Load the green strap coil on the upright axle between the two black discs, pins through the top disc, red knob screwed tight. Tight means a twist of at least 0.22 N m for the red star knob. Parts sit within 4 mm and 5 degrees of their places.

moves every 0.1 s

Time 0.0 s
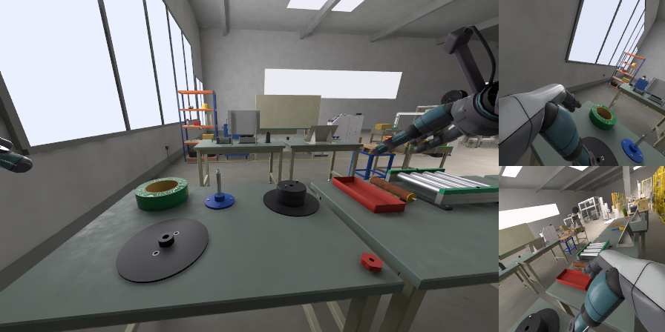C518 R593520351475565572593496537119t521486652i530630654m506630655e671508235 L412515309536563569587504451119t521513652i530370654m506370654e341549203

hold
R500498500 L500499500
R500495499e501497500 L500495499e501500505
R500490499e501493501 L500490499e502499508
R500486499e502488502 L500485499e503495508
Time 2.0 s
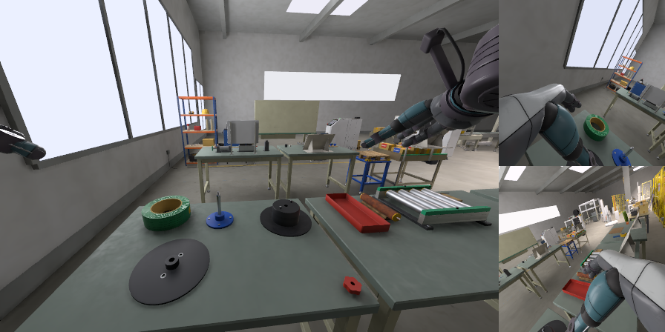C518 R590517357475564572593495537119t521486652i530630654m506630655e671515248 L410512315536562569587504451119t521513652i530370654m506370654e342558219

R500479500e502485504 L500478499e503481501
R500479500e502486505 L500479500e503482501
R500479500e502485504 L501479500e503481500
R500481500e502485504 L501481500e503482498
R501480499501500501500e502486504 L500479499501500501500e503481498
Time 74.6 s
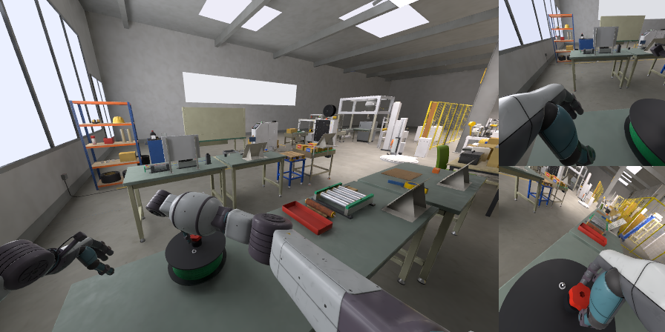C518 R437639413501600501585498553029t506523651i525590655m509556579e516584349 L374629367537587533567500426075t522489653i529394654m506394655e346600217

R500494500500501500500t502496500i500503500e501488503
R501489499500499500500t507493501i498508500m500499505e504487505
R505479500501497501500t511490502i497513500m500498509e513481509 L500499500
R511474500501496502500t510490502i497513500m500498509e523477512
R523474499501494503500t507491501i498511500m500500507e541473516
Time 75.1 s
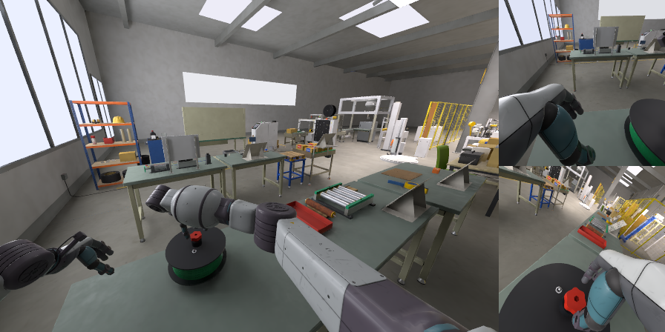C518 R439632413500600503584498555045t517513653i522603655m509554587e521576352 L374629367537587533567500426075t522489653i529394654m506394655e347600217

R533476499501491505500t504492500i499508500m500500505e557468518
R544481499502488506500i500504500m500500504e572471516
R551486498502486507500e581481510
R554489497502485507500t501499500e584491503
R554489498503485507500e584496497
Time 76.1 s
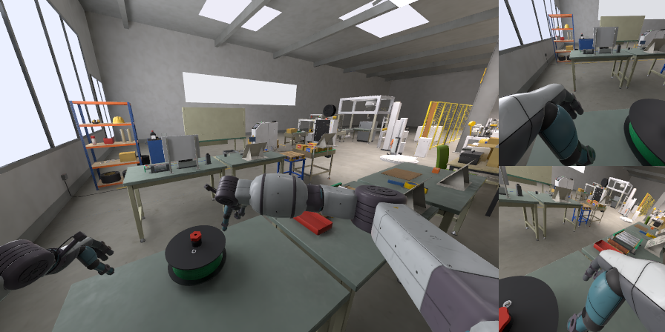C518 R483618412476597508551506586056t521505653i522610655m509554593e593565352 L374629367537587533567500426075t522489653i529394654m506394655e346600217

R519496500501495503500
R508498500501497502500
hold
R500500500500500500500
hold
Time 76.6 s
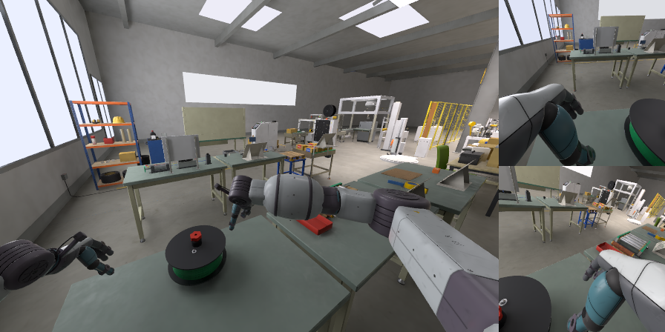C518 R488617412473596508546506589056t521505653i522610655m509554593e601565349 L374629367537587533567500426075t522489653i529394654m506394655e346600217

hold
hold
hold
R499501500
hold
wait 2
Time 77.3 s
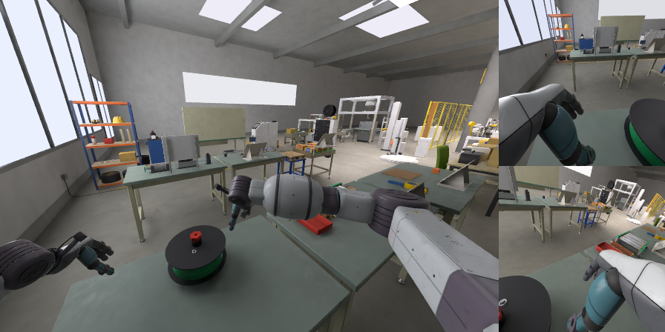C518 R488617412473596508546506589056t521505653i522610655m509554593e601565349 L374629367537587533567500426075t522489653i529394654m506394655e346600217

hold
hold
hold
hold
hold
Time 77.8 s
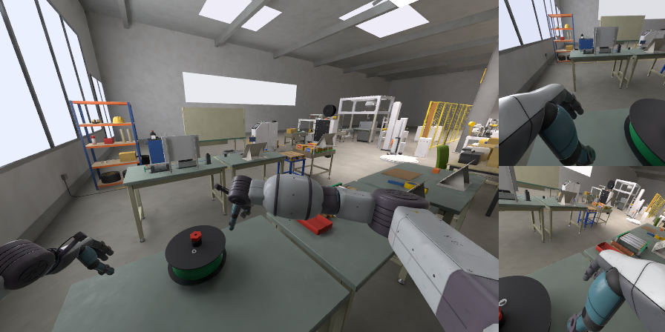C518 R488617412473596508546506589056t521505653i522610655m509554593e601565349 L374629367537587533567500426075t522489653i529394654m506394655e346600217

hold
hold
hold
hold
hold
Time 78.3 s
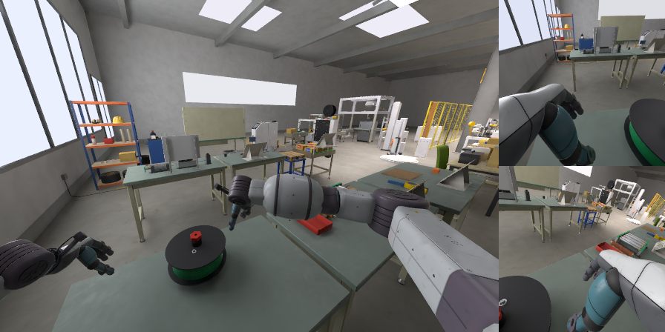C518 R488617412473596508546506589056t521505653i522610655m509554593e601565349 L374629367537587533567500426075t522489653i529394654m506394655e346600217

done
